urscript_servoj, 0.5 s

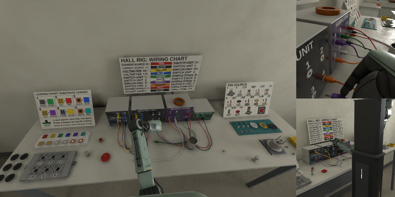R joints -100 19 89 -42 -87 106, 120 625 72, 1 50 -87, 100 -2 0, 0, tips 20 43 148, 21 70 150, 8 54 75, -13 51 67. Torso joints 703. Base. Head 86 42. Camera 35 84 840, 5 74 -67, 100 -7 0
servoj([-1.7399, 0.3285, 1.5500, -0.7280, -1.5172, 1.8449])
rq_move(255)
set_thumb([0.020, 0.043, 0.148])
set_index([0.021, 0.070, 0.150])
set_middle([0.008, 0.054, 0.075])
set_ring([-0.013, 0.051, 0.067])
set_torso([0.703])
set_base([0.000, 0.000, 0.0000])
set_head([1.4995, 0.7318])

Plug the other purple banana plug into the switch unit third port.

servoj([-1.7364, 0.3770, 1.4313, -0.7289, -1.4642, 1.8946])
set_thumb([0.022, 0.055, 0.144])
set_index([0.024, 0.058, 0.146])
set_middle([0.008, 0.053, 0.076])
set_ring([-0.013, 0.051, 0.068])
set_base([0.000, 0.000, -0.0002])
